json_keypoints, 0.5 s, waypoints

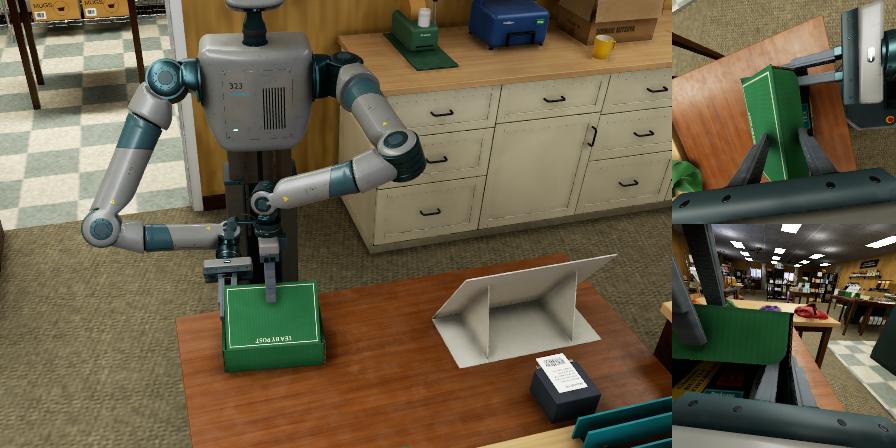R 515 -115 102, 96 -3 -28, -5 -100 -5, 16. L 511 -3 168, 18 0 -98, -98 0 -18, 53. Base. Camera 1879 -45 1339, -81 12 -58, 14 99 2
{"right": {"points": [399.6, -110.7, 135.5, 515.7, -96.7, 103.0, 513.9, -132.9, 101.2]}, "left": {"points": [490.0, -2.3, 285.8, 475.3, -2.5, 161.2, 547.0, -2.8, 174.1]}, "base": [0.0, 0.0, 0.000]}

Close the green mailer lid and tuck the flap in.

{"right": {"points": [351.3, -170.1, 170.3, 456.3, -146.1, 114.5, 461.0, -181.6, 119.8]}, "left": {"points": [490.5, -2.8, 285.1, 476.0, -2.3, 160.8, 545.8, -2.4, 172.9]}, "base": [0.2, 0.3, 0.001]}
